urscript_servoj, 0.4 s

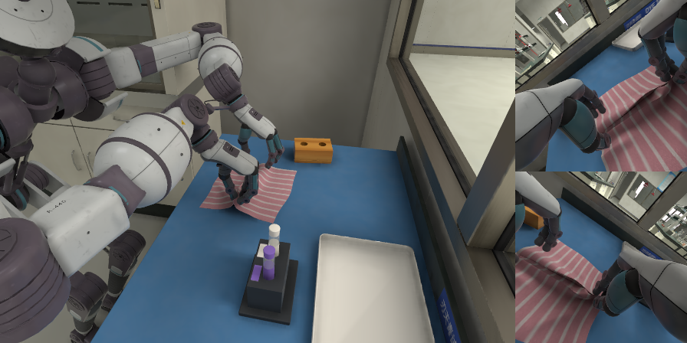R joints 126 27 -88 124 54 -90 88, 639 83 872, 0 0 -100, 99 14 0, 0, tips 23 41 153, 33 61 155, 9 61 155. L joints 137 74 -100 136 57 -73 70, 622 270 866, 0 0 -100, -100 -3 0, 46, tips 21 -24 153, 34 -91 155, 9 -91 155. Torso joints 273. Base. Camera 913 -521 1411, -29 77 -57, 94 35 0
servoj([2.2076, 0.4733, -1.5383, 2.1613, 0.9407, -1.5754, 1.5384]) # right
rq_move(255) # right
set_thumb([0.023, 0.041, 0.153]) # right
set_index([0.033, 0.061, 0.155]) # right
set_middle([0.009, 0.061, 0.155]) # right
servoj([2.3857, 1.2869, -1.7450, 2.3763, 0.9991, -1.2695, 1.2145]) # left
rq_move(156) # left
set_thumb([0.021, -0.024, 0.153]) # left
set_index([0.034, -0.091, 0.155]) # left
set_middle([0.009, -0.091, 0.155]) # left
set_torso([0.273])
set_base([0.000, 0.000, 0.0000])

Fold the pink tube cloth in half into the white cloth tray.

set_thumb([0.023, 0.055, 0.149]) # right
set_index([0.032, 0.055, 0.153]) # right
set_middle([0.008, 0.055, 0.152]) # right
servoj([2.3517, 1.2883, -1.7553, 2.3771, 0.9567, -1.2510, 1.2293]) # left
set_thumb([0.022, -0.025, 0.153]) # left
set_middle([0.009, -0.092, 0.155]) # left
set_base([0.000, 0.000, -0.0001])
